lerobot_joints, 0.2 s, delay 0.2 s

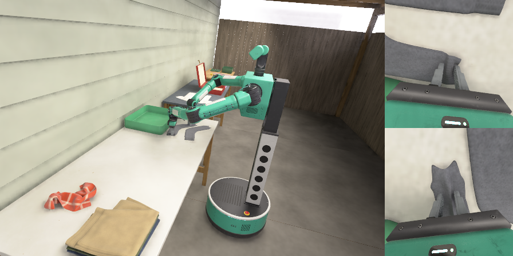R joints 80 30 -115 89 -99 60 -160, 585 -155 14, 0 0 -100, -68 73 0, 25. L joints 65 23 -87 71 70 -76 61, 656 119 14, 0 0 -100, -18 98 0, 24. Torso joints 718. Base. Camera 76 1769 845, 22 -89 -40, -95 -28 10
{"right_j1.pos": 80.3, "right_j2.pos": 29.6, "right_j3.pos": -114.9, "right_j4.pos": 88.6, "right_j5.pos": -98.9, "right_j6.pos": 60.2, "right_j7.pos": -159.8, "right_grip.pos": 23, "left_j1.pos": 65.0, "left_j2.pos": 22.5, "left_j3.pos": -87.3, "left_j4.pos": 71.4, "left_j5.pos": 70.1, "left_j6.pos": -76.1, "left_j7.pos": 60.8, "left_grip.pos": 22, "t1.pos": 718.3, "forward.pos": 0.0, "left.pos": 0.0, "turn_left.pos": 0.0}

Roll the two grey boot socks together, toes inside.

{"right_j1.pos": 80.1, "right_j2.pos": 29.5, "right_j3.pos": -115.0, "right_j4.pos": 88.4, "right_j5.pos": -99.0, "right_j6.pos": 60.0, "right_j7.pos": -159.9, "right_grip.pos": 13, "left_j1.pos": 64.8, "left_j2.pos": 21.8, "left_j3.pos": -87.3, "left_j4.pos": 70.6, "left_j5.pos": 70.0, "left_j6.pos": -76.0, "left_j7.pos": 60.8, "left_grip.pos": 13, "t1.pos": 717.8, "forward.pos": 0.0, "left.pos": 0.0, "turn_left.pos": 0.0}
